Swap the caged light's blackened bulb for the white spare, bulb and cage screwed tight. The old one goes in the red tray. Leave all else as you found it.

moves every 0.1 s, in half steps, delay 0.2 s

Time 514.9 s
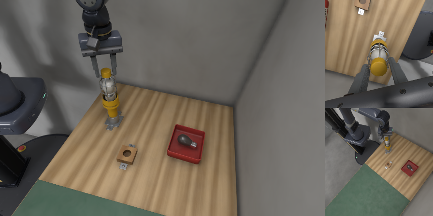C546 R464593375500600500411500455041e382511381

R498498499500408500500
R498500499500428500500
R500500500500460500500
hold
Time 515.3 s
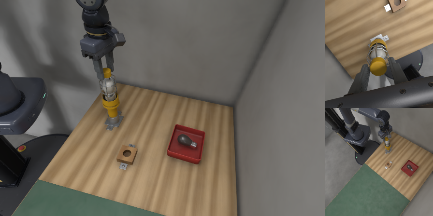C546 R464593375500600500465500406041e382511381

hold
R498498499501500498460
hold
hold
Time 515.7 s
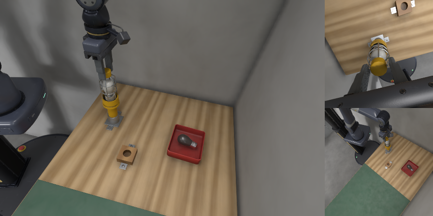C546 R464593375500600500476500403041e382511381

R498500499
hold
hold
R498500499499528502500
R498500499500560500500
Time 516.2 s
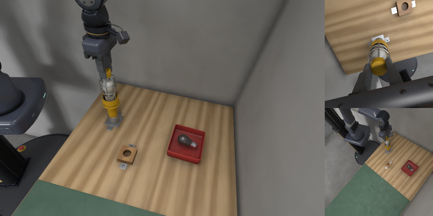C546 R464593375501600500476500403030e382511381

R498500499500584500500
R498500499500600500500
R498500499500608500500
R498500499500610500500
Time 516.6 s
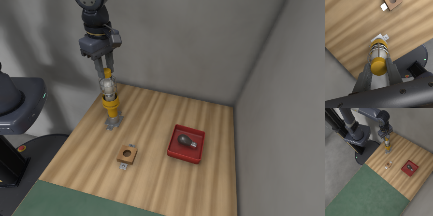C546 R464593375501600500440500420030e382511381

R498500499500610500500
R498500499500610500500
R498500499500612500500
R498500499500610500500
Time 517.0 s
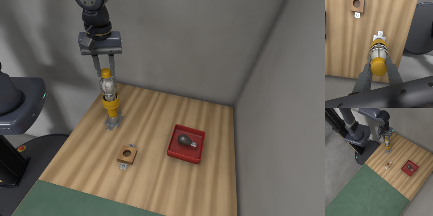C546 R464593375500600500401500489030e382511381

R498500499500610500500
R498500499500610500500
R498500499500610500500
R498500499500610500500
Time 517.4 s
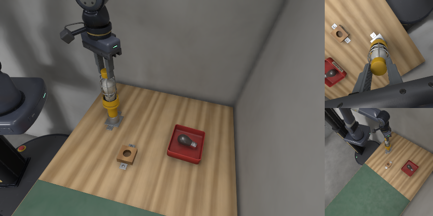C546 R464593375500600500433500574030e382511381

R498500499500608500500
R498500499500610500500
R498500499498610499500
R498500499498610499500
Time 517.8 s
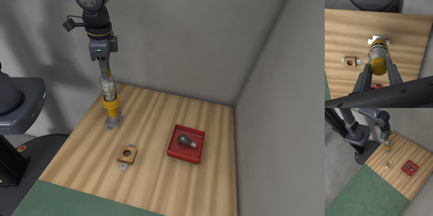C546 R464593375500600500499500600030e382511381

R498500499500610500500
R498500499500610500500
R498500499500608500500
R498500499500610500500
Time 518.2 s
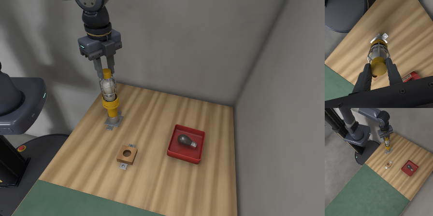C546 R464593375500600500574500567030e382511381

R498500499500610500500
R498500499500610500500
R498500499500610500500
R498500499500610500500
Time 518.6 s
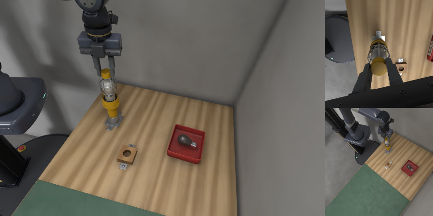C546 R464593375500600500600500491030e382511381

R498500499500610500500
R498500499500608500500
R498500499500592500500
R498500499500570500500
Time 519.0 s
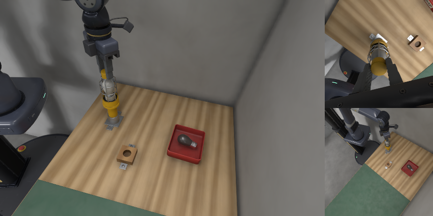C546 R464593375500600500552500414030e382511381

R498500499500540500500
R498500499500514500500
hold
hold
